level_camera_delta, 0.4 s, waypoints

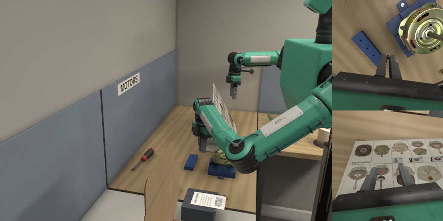R 382 492 1700, 0 100 -1, 1 -1 -100, 50. L 168 629 1292, 2 100 0, 50 -1 -87, 8. Base. Camera 1563, 0 32 95, 100 0 0

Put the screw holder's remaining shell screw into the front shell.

R500500500500500500500 L545479451500500500499 B500500500
